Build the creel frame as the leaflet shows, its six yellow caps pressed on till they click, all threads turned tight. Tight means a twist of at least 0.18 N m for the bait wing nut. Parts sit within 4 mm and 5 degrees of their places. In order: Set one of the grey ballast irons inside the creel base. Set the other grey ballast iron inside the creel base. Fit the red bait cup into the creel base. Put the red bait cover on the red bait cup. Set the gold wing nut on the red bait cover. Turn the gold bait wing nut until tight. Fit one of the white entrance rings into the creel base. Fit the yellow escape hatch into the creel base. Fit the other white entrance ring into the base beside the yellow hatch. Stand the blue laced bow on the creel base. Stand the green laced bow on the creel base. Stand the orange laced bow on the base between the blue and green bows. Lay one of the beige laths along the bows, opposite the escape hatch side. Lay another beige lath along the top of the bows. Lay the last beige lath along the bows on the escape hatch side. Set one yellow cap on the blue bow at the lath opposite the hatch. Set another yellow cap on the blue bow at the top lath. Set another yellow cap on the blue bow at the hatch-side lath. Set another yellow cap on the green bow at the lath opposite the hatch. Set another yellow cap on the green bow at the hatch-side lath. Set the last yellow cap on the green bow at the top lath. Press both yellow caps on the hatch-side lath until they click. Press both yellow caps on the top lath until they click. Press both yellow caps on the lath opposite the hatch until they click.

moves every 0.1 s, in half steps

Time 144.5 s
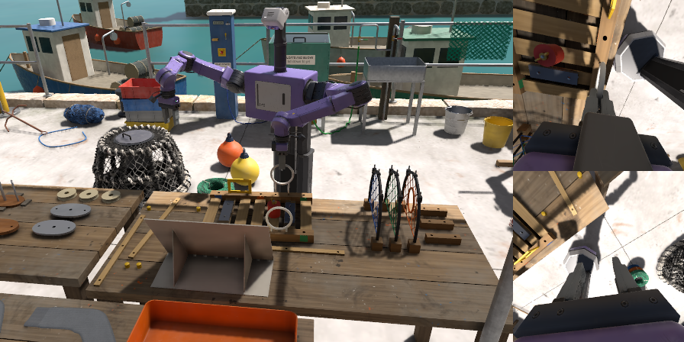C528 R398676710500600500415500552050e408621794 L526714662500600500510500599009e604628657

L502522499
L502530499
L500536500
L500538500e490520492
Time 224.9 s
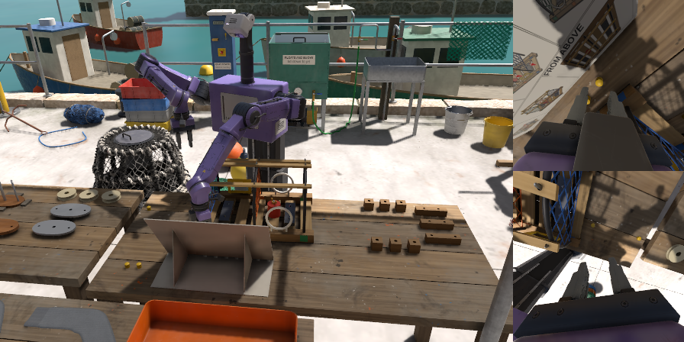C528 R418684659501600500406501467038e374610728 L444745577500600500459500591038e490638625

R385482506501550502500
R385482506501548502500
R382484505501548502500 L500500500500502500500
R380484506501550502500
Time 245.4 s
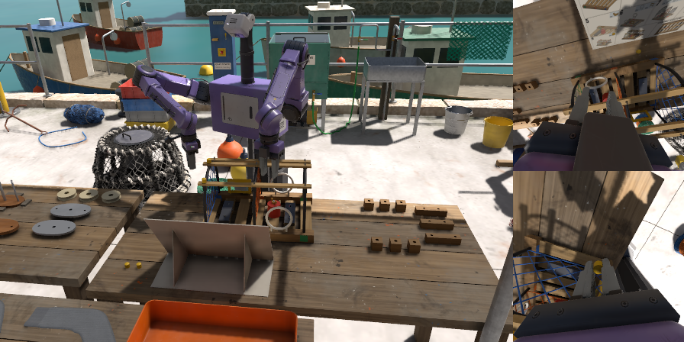C528 R425705657500600499460501592017e373620713 L510676573500600500414500551034e537583643

R489364532
R489364532
R509378534
R542402536
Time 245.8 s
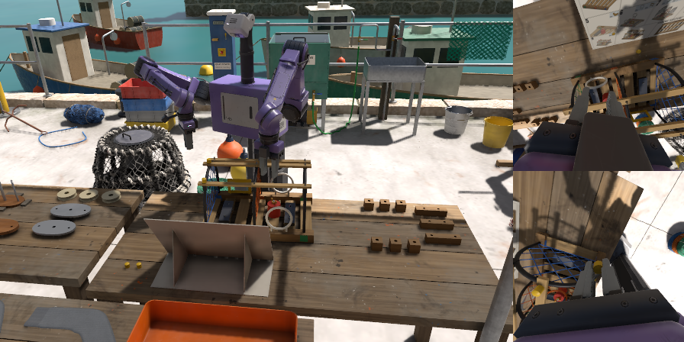C528 R425684663500600499460501592017e372612726 L509676573500600500414500551034e537583643

R577442529
R606486509e540464439
R614526488
R612552469
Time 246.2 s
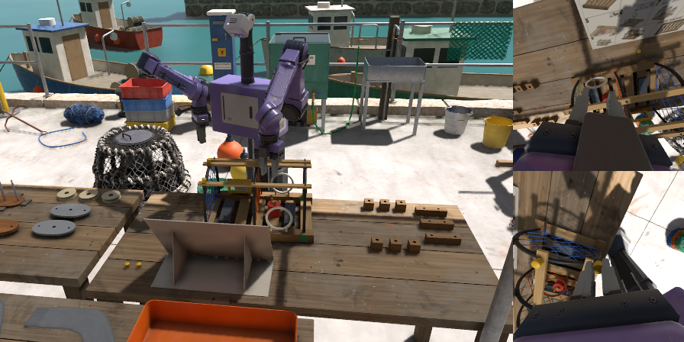C528 R441681664499600500460499592017e378606720 L510675573500600499414500551034e537583643

R592564467
R564566474499498498500
R534554487
R513534495
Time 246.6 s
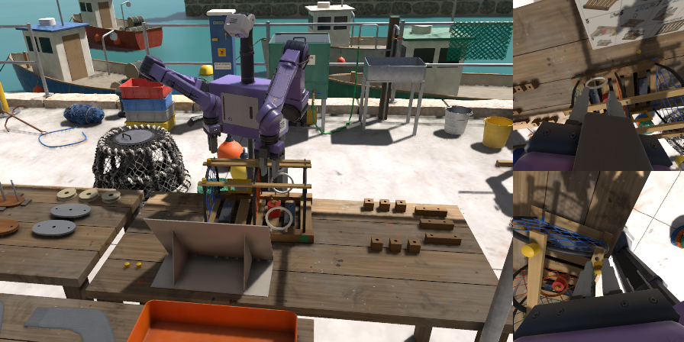C528 R451691660499600500459499591017e385607704 L510676573500600500414500551034e537583643

hold
hold
R502502499
hold
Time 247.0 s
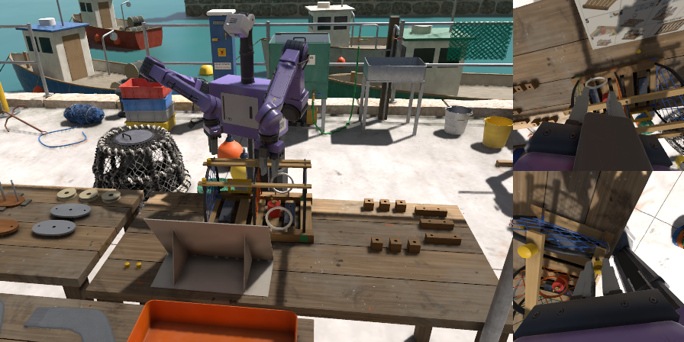C528 R451692660500600500459500591017e385608703 L509676573500600500414500551034e537583643

hold
R502502499
R503504501
R503510501
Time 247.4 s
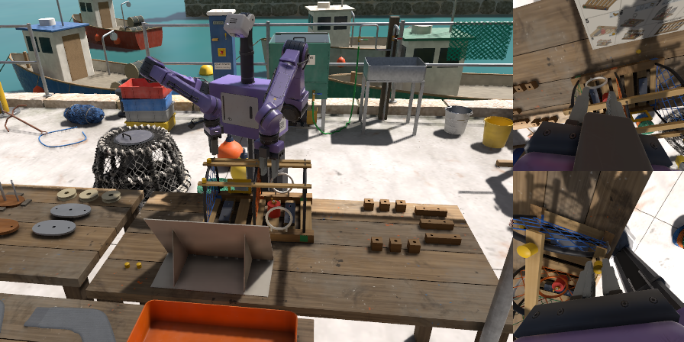C528 R451693660500600500459500591017e385608703 L509676573500600500414500551034e537583643

R503516501
R500524500
R500530500
R500528500
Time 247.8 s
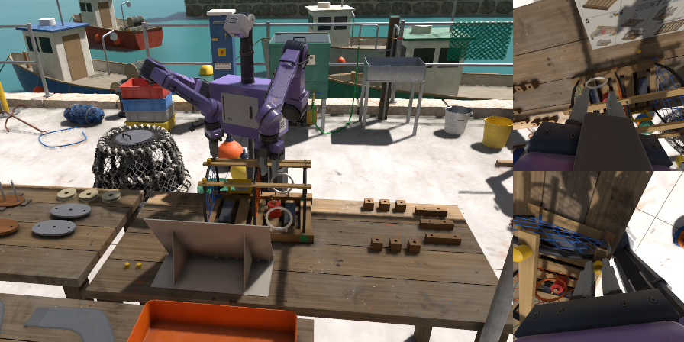C528 R452697660500600500459500591017e386609701 L510676573500600500414500551034e537583643

R500520500
R500510500
hold
hold
hold
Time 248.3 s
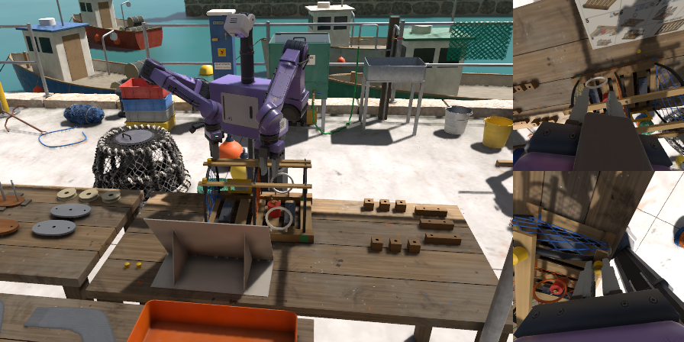C528 R452698660500600500459500591017e386610700 L510675573500600500414500551034e537583643

R498506501502500499517 L499500498500500500506
hold
hold
L500500500
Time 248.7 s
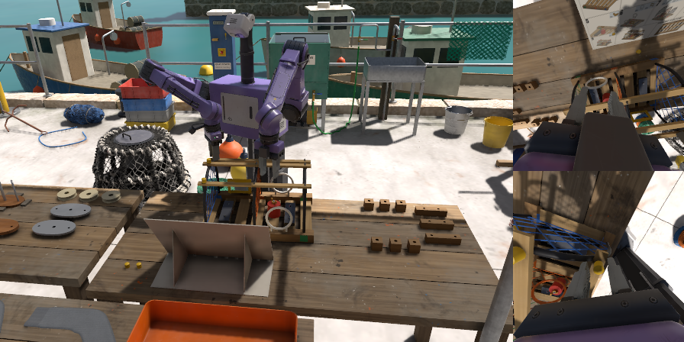C528 R451699660500600501459499591034e386611700 L509676573500600500414500551040e537583643

R494484501 L490514494500504500500
R482454501500498500500 L467540484500512500500
R454434501500492500500 L445566470500518500500
R417430501500482500500 L428586461500524500500
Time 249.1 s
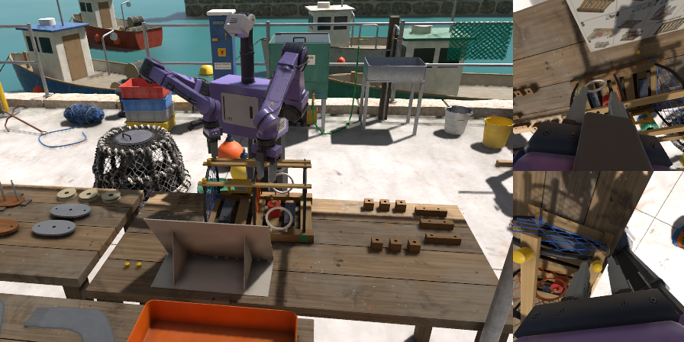C528 R449693660500600500458500591034e384609704 L506680571500600500416500555040e534586639

R384440501500476500500 L419596457500526500500
R367448502500474500500 L414600458500528500500
R361454505500474500500 L413602463500528500500
R359462505500472500500 L416604473498528501500
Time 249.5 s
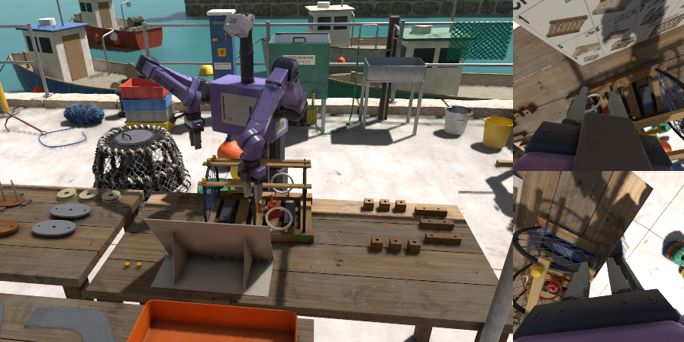C528 R429684660501600500446500584034e375609722 L492696564501600501425500566040e526597627

R359470505501472502500 L417608486498528501500
R356478504501472502500 L418608502498528501500
R354484505501472502500 L417608521498528501500
R351486504501472502500 L420606538498528501500
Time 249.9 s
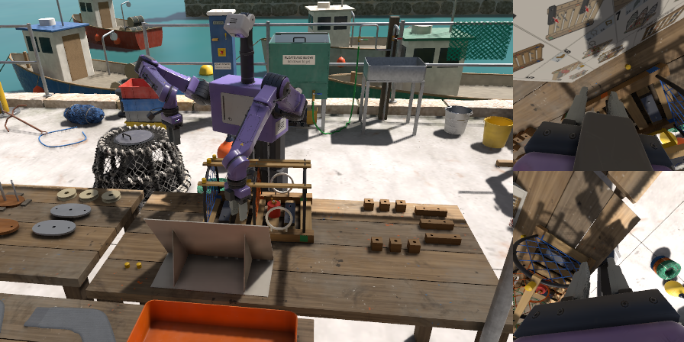C528 R406679661501600500433501574034e370613737 L479714563501600500437500577040e516609620

R350488505501472502500 L425604549500528500500
R351488504501474502500 L427602557500528500500
R352490506501474502500 L430602558501528502500
R354490505501474502500 L432600559499526503500
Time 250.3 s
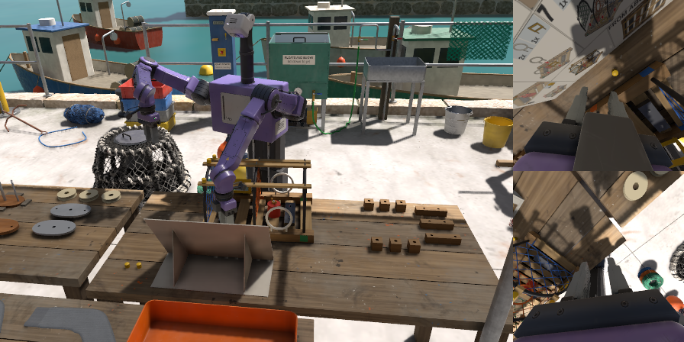C528 R382677662501600500423501563034e369617744 L467731572501600501450500586040e507620619

R363490504499474503500 L444592547499522503500
R379490504499478503500 L462580534
R409494503499482503500 L481560518500508500500
R447496501
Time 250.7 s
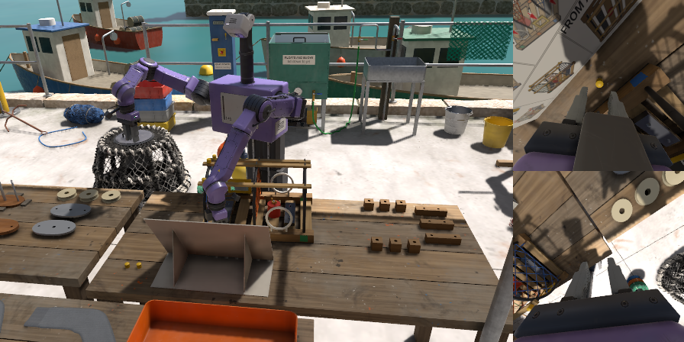C528 R362676662501600500415501553034e368618746 L459745578500600501458500591040e500629619

L498514501
hold
L500500500
hold
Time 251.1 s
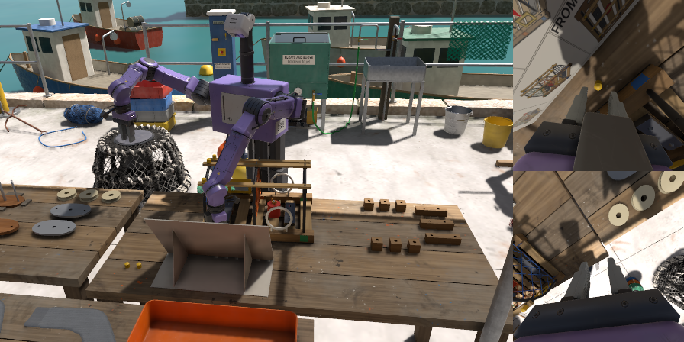C528 R359676662500600500414500551034e368618746 L459747578500600501459500591040e500631619

L500504500
L500522500498500501500
L500546500
L500560500
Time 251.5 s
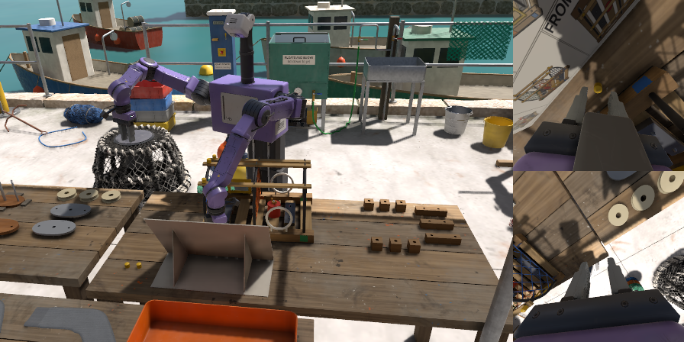C528 R359676662500600500414500551034e368618746 L459751578500600500459500591040e499633619

L502560499
L502542499
L500522500
hold
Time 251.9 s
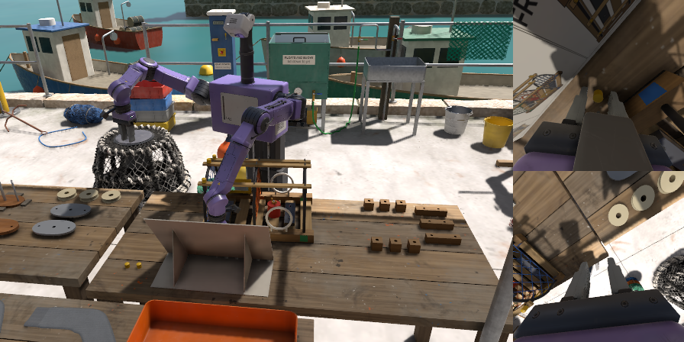C528 R359676662500600500414500551034e368618746 L459758578500600500459500591040e498640618

hold
hold
hold
L500500500500500500460
hold
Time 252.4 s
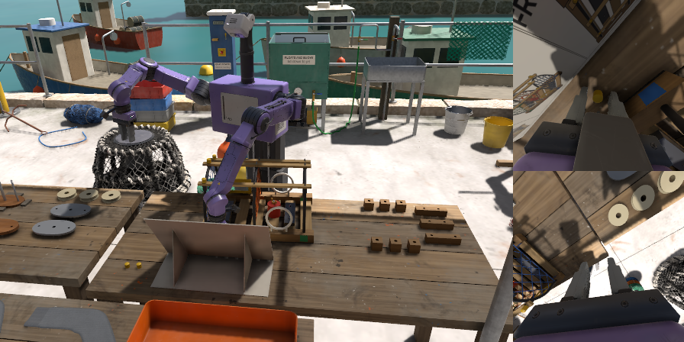C528 R359676662500600500414500551034e368618746 L459758578500600500459500591029e498640618

hold
hold
L500482500
L500450500
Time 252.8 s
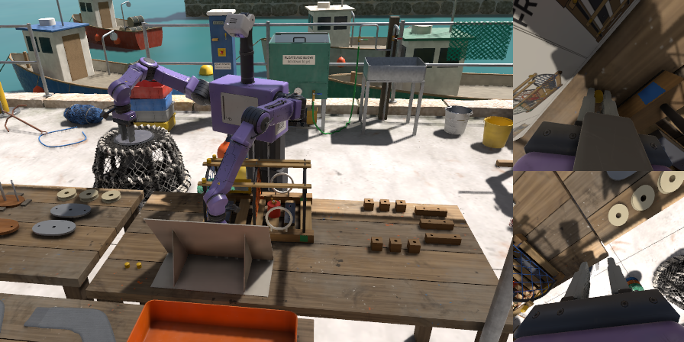C528 R359676662500600500414500551034e368618746 L459757578500600500459500591017e498640618

L499414503500508500500
L496388509500518500500
L495374515500530500500
L491368517500536500500
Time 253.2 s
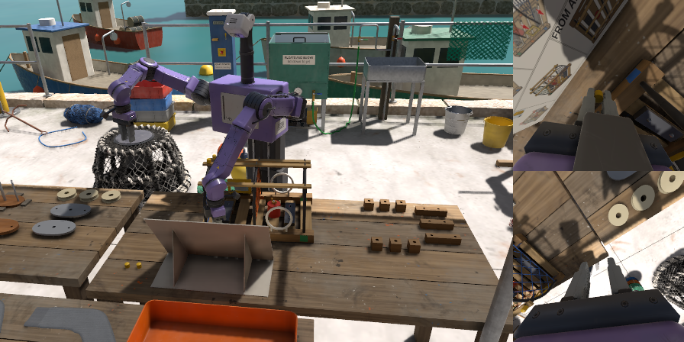C528 R359676662500600500414500551034e368618746 L458739580499600499469501595017e501626620

L491366520502540499500
L490366518502540499500
L487368522502542499500
L484370528500542500500
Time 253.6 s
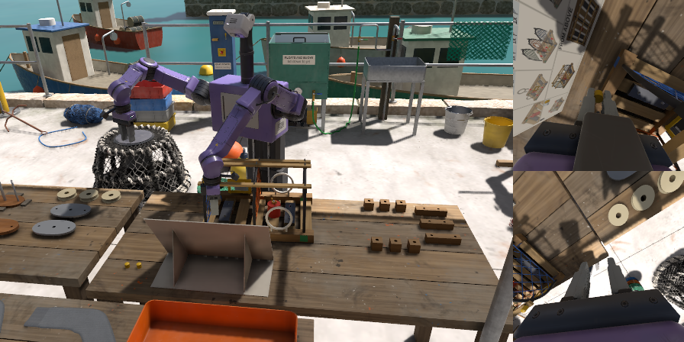C528 R359676662500600500414500551034e368618746 L456717583499600499491501600017e506611624

L479374538500542500500
L470380551500544500500
L461390563501544497500
L452400575501544497500
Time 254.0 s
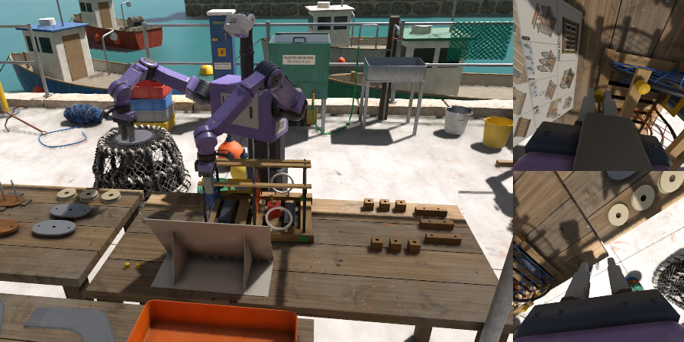C528 R359676662500600500414500551034e368618746 L451698591499600499515501599017e511600630

L448412584501542497500
L444422589500540500500
L449436583500534500500
L457448572500528500500
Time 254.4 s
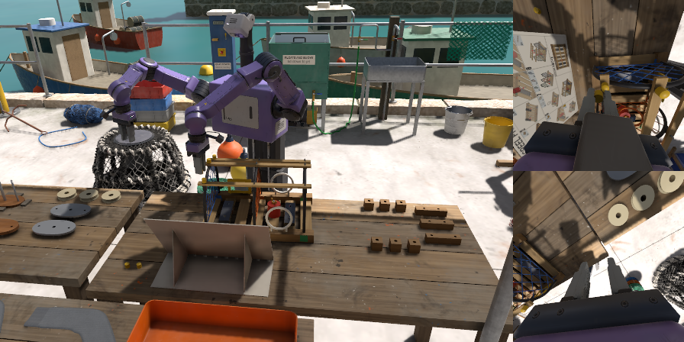C528 R359676662500600500414500551034e368618746 L443685605500600499537501593017e511594638

L470464551502520499500
hold
L493492511
L498498501501502502500
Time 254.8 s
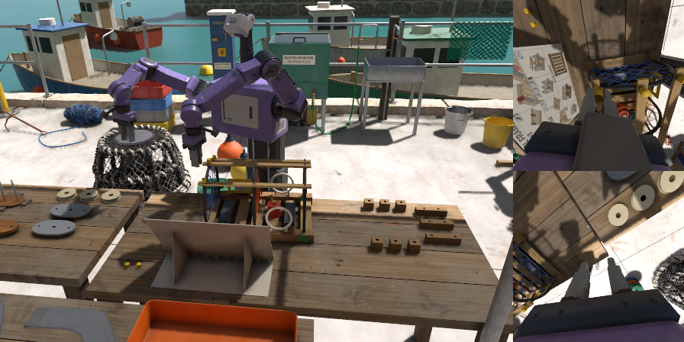C528 R359676662500600500414500551034e368618746 L439681610500600499543500590017e510593640

hold
hold
B500500501
B500500506
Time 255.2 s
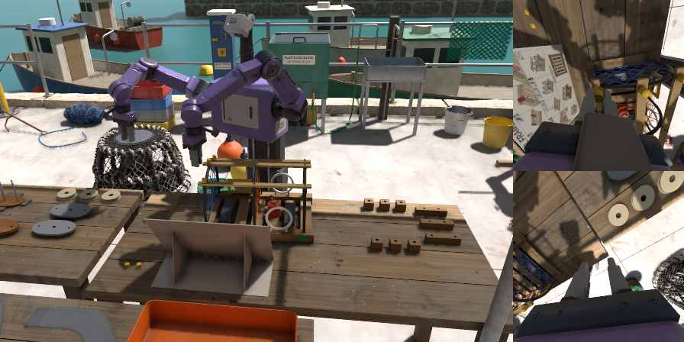C528 R359676662500600500414500551034e368618746 L440681610499600499543501590017e511593640

B501500515
B502500527
B504500539
R502500495 L504502495 B504500549
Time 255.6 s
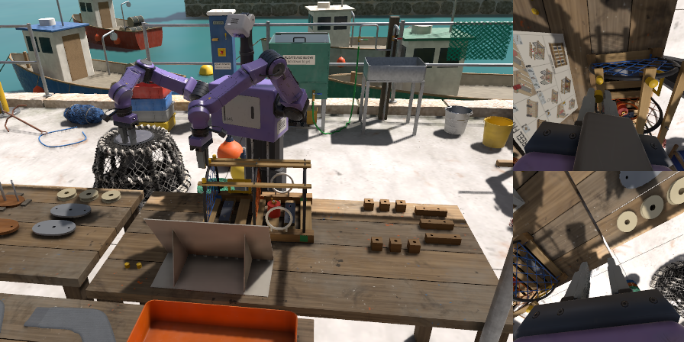C528 R364676651500600500410500544034e367618737 L448681605500600499536501593017e515593640

B505500558
R503500497 B505500566
R504498498 L504500500 B506500573
B507500579
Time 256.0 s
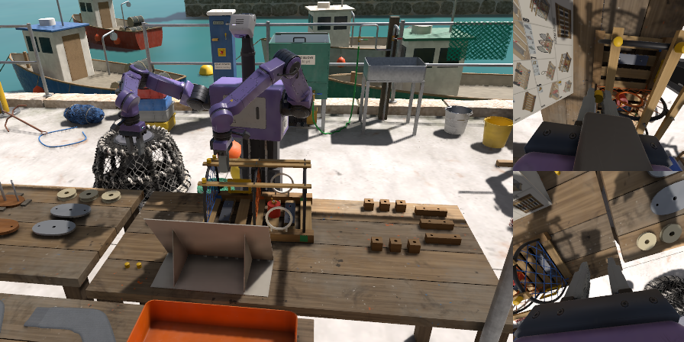C528 R379676624500600500403500526034e366618711 L471682596500600499518501598017e529593643

L504500499500498500500 B507500583
B507501586
L502500500 B507501586
B508500585
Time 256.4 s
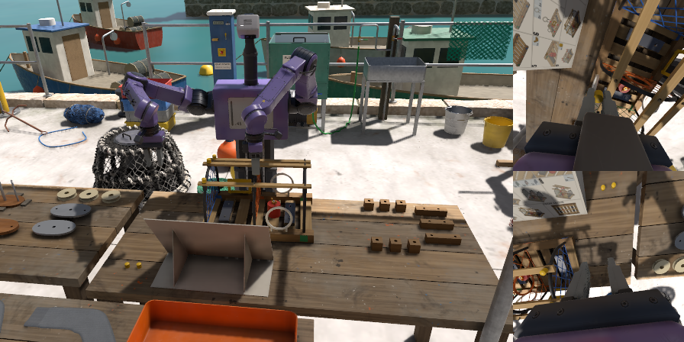C528 R405676597500600500400500502034e371618678 L501682590500600499493501600017e546593651

B507500582
L500498502 B507500579
B506500573
B506500566
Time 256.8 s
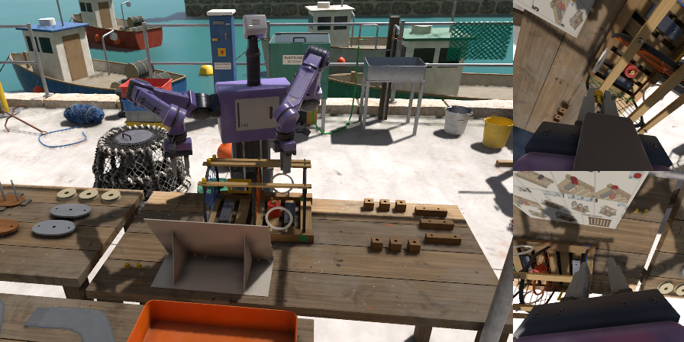C528 R433676578500600500402500481034e383618649 L528682592500600499472501596017e560592661

B505500557
L498500502 B504500547
R498500501 B503500536
L496500501 B503500525
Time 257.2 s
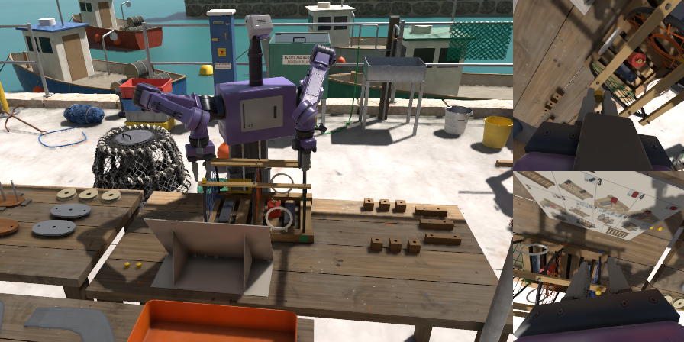C528 R451676570500600500405500469034e394618633 L544682596500600499460501592017e567592669

R495500503 L496498501 B502500514
R495500503 L496498499500502500500
hold
hold
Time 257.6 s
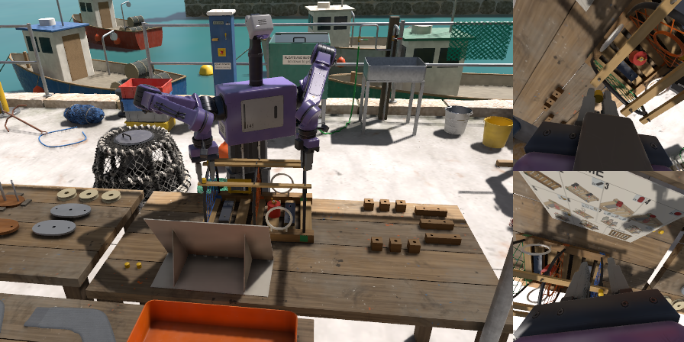C528 R453676569500600500406500467034e395618630 L545681596500600499459501591017e568593670

hold
hold
hold
L501526498
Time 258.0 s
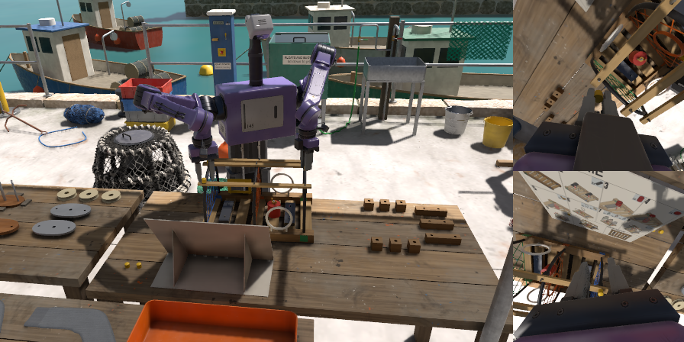C528 R453676569500600500406500467034e395618630 L545681596500600499459501591017e568593670

L499550497
L498566499
L498560499
L500542500
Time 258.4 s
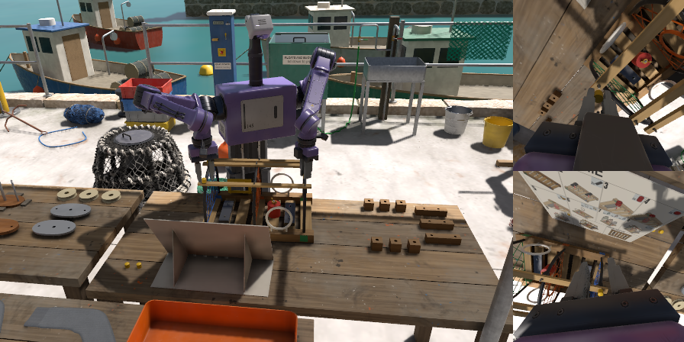C528 R453676569500600500406500467034e395618630 L545691596500600500459500591017e567595667

L500520500500500500500
hold
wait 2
L500500500
L500502500
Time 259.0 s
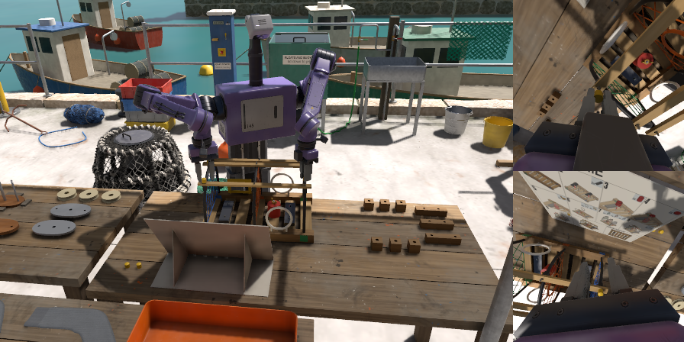C528 R453676569500600500406500467034e395618630 L545693596500600500459500591017e567596666

L497502501
L497508501
L497512501
L499520502
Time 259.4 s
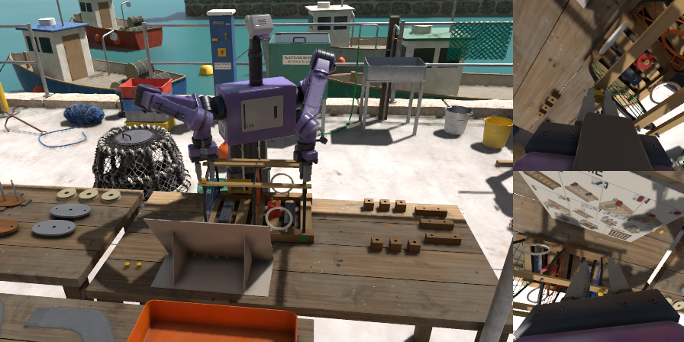C528 R453676569500600500406500467034e395618630 L544694596500600500459500591017e567597665

L500526500
L500528500
L500522500
L500514500
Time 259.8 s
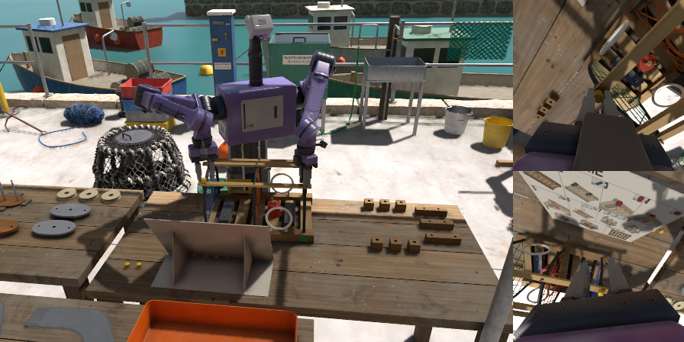C528 R453676569500600500406500467034e395618630 L544698596500600500459500591017e567598664

hold
hold
L502506501503500499500
hold
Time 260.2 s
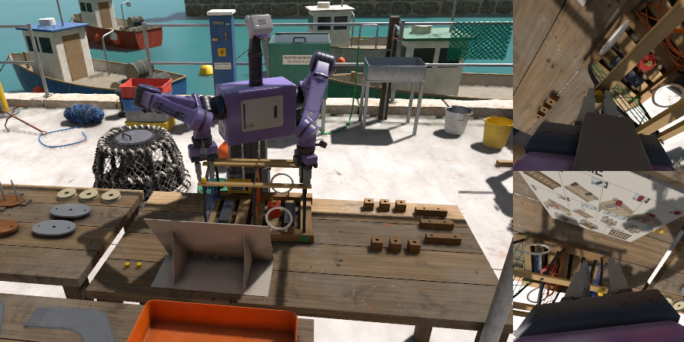C528 R453676569500600500406500467034e395618630 L544698596500600500459500591017e567598664

hold
hold
R500500500500500500506 L499506502500500500517
hold
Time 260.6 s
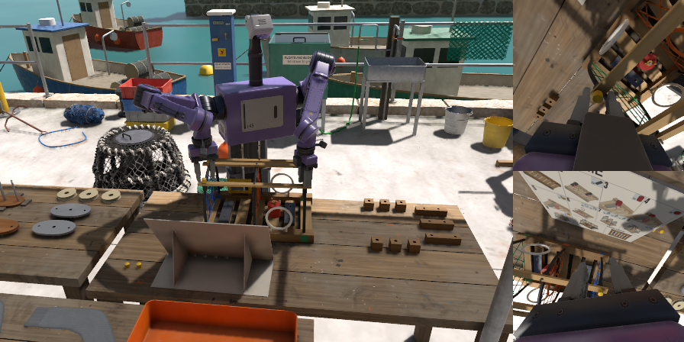C528 R453676569500600500406500467040e395618630 L544699596500600500459500591034e566599663

hold
hold
R494502500 L502494501
R467520493500494500500 L511472504500496500500
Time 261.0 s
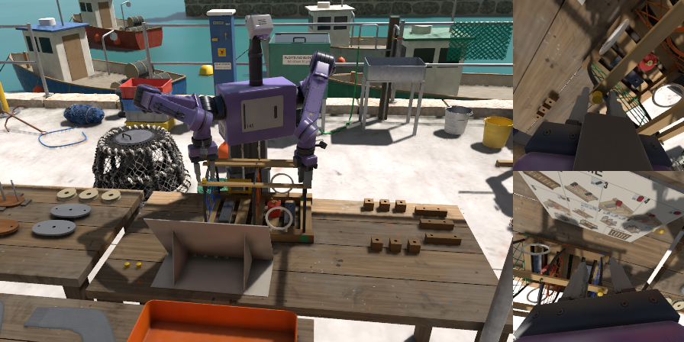C528 R452676569500600500406500467040e395618630 L545698596501600500459500591034e566599663

R433540485500488500500 L523448508500488500500
R405558482500482500500 L545446518500474500500
R388564480500480500500 L563458526500462500500
R384568479500478500500 L579472534500454500500
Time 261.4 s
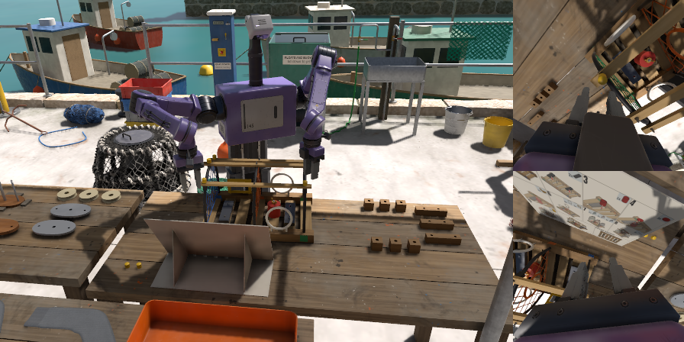C528 R437685566501600500409501458040e389624633 L552691599500600500446500584034e569594669

R385568477499478502500 L587478536500450500500
R387568478499478502500 L589480535500450500500
R385568477499480502500 L589480535502450501500
R384570479500480500500 L588480534500450500500
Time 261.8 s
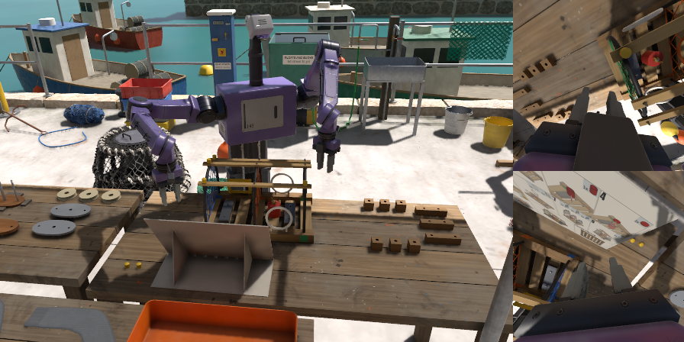C528 R419696562500600500415500448040e383633637 L566687605500600500425500566034e573589676

R383570479500480500500 L588480534500450500500
R384570479500478500500 L585480536500450500500
R385568477499478502500 L588480534500450500500
R385568477499478502500 L588480534503450499500
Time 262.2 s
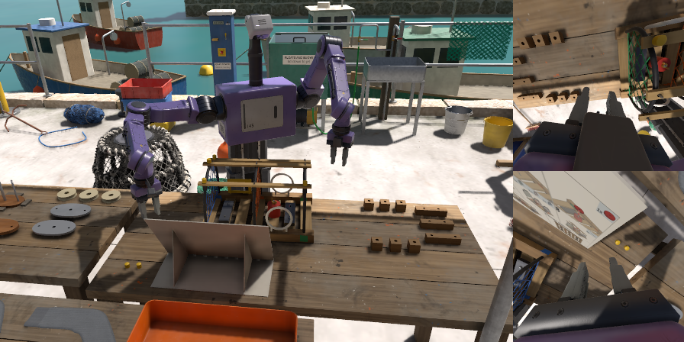C528 R400708559501600501422501437040e381638639 L581684611500600500409500542034e576586682

R385568477499480502500 L589482535503448499500
R385570477499480502500 L588480534503450499500
R388572476499478502500 L587480536500450500500
R405586480499478502500 L588480534500450500500
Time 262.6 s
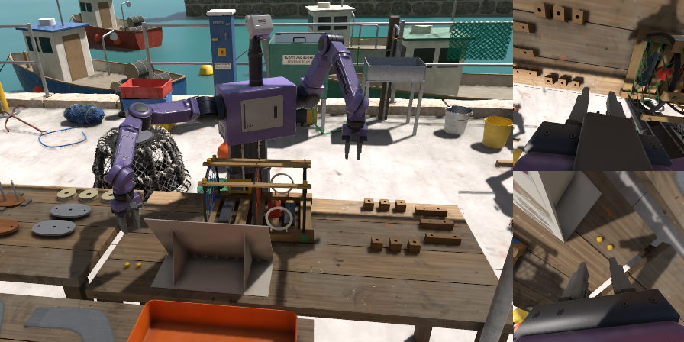C528 R381719555500600501430501429040e383639635 L595681616500600500401500514034e578584687

R426600483497478501500 L588482534500450500500
R455614489497478501500 L589482535501450498500
R479618495497480501500 L588480534501450498500
R494606498498486499500 L586480534500450500500
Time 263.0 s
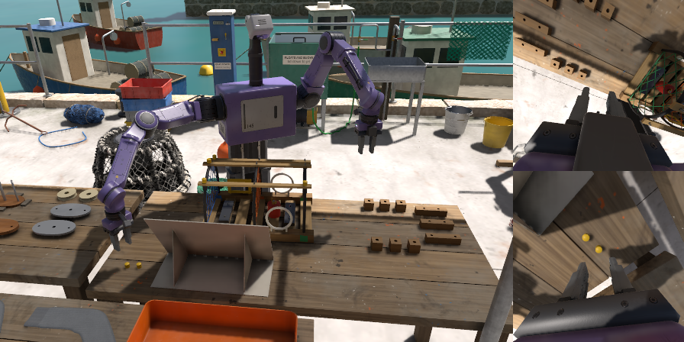C528 R373738553500600501439500421040e389644627 L609678622500600500401500485034e580583690

R500586500498492499500 L580480532500454500500
R502554501 L557486524500468500500
hold
R503508499 L511498504501494498500
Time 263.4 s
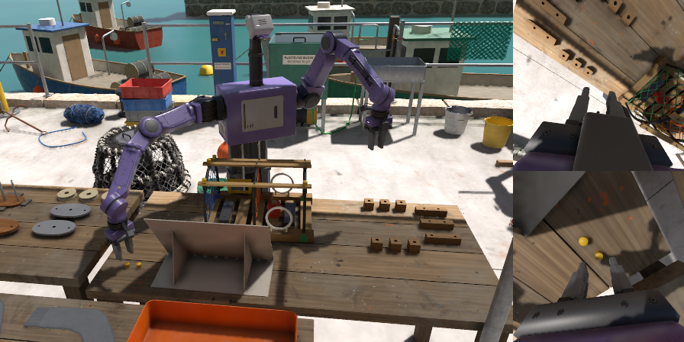C528 R373746553500600500441500419040e393650624 L618676626500600500405500468034e582583692

R501502498500500500500
hold
hold
hold
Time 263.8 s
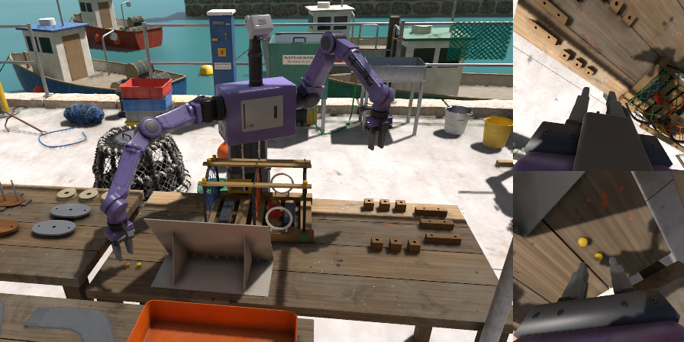C528 R373747553500600500441500419040e393650623 L618676625500600500405500468034e582583691

hold
L499500502
R502498501
hold
hold
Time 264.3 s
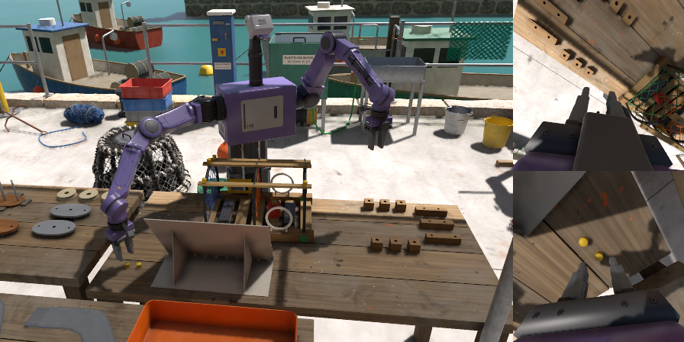C528 R373746553500600500441500419040e393650624 L618676626500600500405501468034e582583691

hold
R501524498
R501548496
R501566496
